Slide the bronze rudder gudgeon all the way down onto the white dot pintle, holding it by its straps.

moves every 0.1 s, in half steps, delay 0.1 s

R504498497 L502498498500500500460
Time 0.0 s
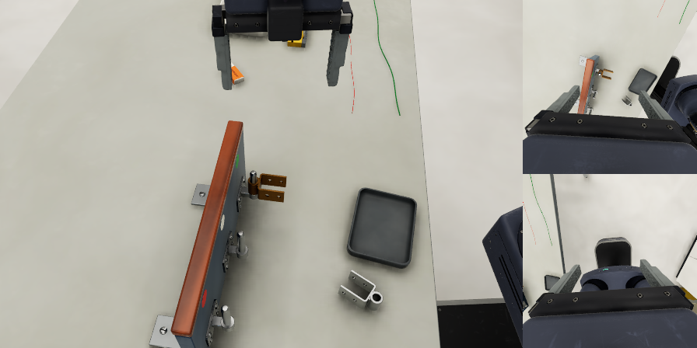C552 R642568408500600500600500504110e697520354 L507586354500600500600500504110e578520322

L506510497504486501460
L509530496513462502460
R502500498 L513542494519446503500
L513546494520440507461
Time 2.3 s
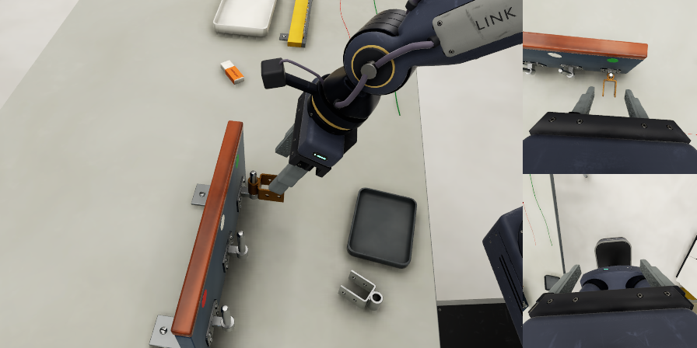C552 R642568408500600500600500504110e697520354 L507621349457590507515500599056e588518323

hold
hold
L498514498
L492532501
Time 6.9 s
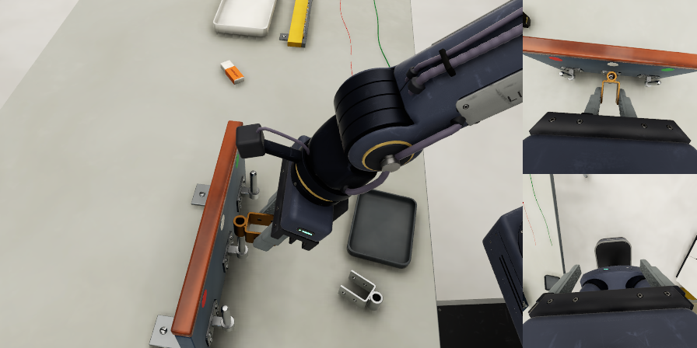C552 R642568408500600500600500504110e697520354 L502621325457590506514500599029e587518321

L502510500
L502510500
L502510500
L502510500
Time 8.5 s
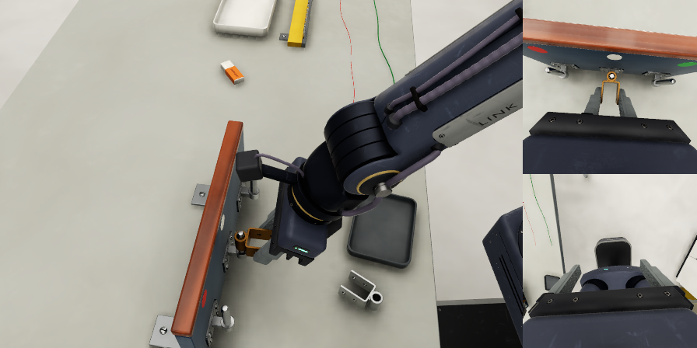C552 R642568408500600500600500504110e697520354 L502630325458591506515500599029e579519323

L502510498
L502510498
L502510498
L502510498
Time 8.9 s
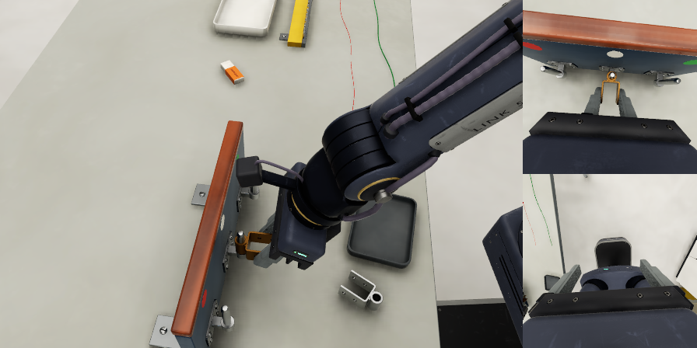C552 R642568408500600500600500504110e697520354 L502633325458591506515500599029e577520323

L502510500
hold
L500500498500500500500
L502500498
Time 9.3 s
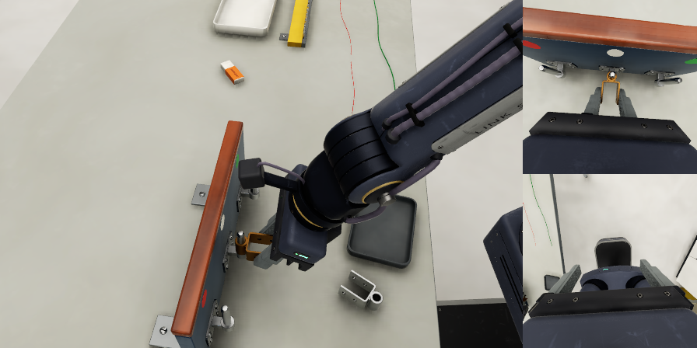C552 R643568408500600500600500504110e697519354 L502633325457590506515500599029e576520324

hold
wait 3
L502500500500500500527
L502500500500500498500
hold
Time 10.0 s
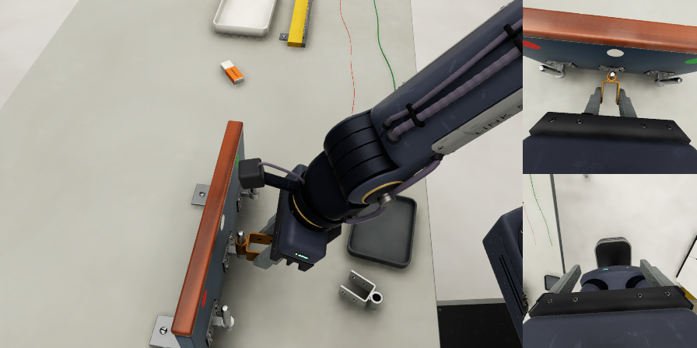C552 R642568408500600500600500504110e697520354 L502633325457590506515500599029e577520324

hold
hold
hold
hold
L506482497
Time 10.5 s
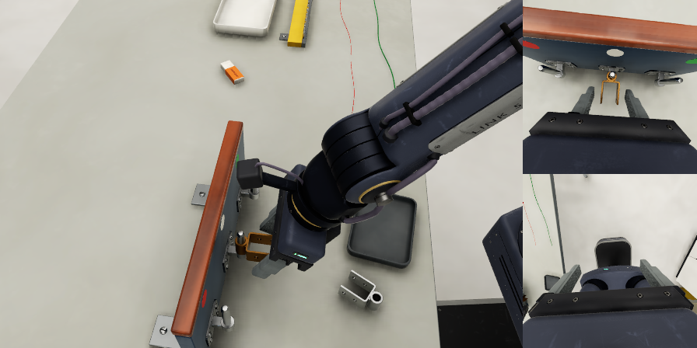C552 R642568408500600500600500504110e697520354 L502634325458591506515500599056e576520324

L515458495
L528434495
L535420494
L539420493
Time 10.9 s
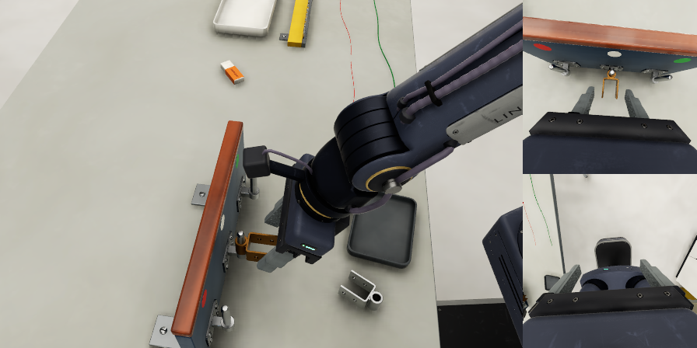C552 R642568408500600500600500504110e697520354 L504626325458590506515500599056e585518321

L535434494
L526456495
L511480496
hold
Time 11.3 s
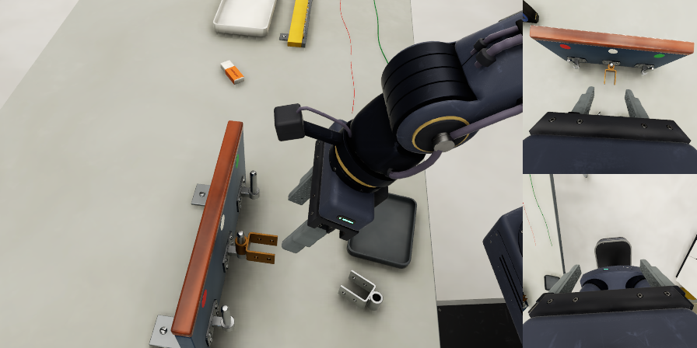C552 R642568408500600500600500504110e697520354 L511613323458590506515500599056e602517318

L502500500
L502498500
hold
hold
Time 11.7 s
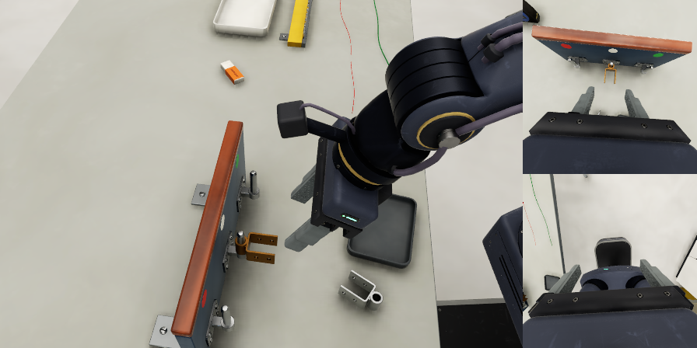C552 R642568408500600500600500504110e697520354 L512612323458591506515500599056e602517318

hold
hold
hold
hold
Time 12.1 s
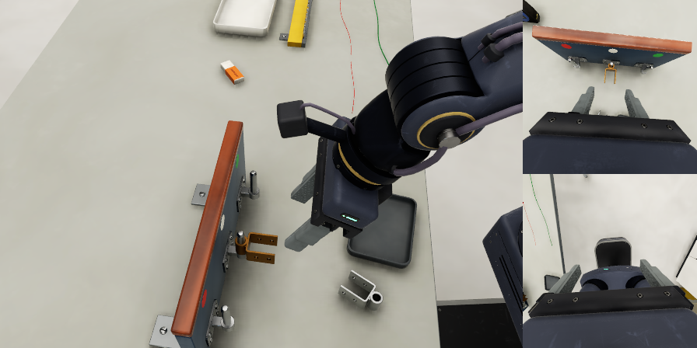C552 R642568408500600500600500504110e697520354 L512612323458590506515500599056e602517318

hold
hold
hold
hold
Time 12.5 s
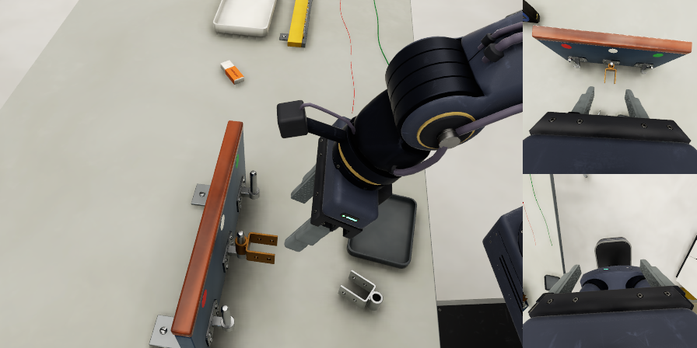C552 R642568408500600500600500504110e697520354 L512612323458590506515500599056e602517318

done
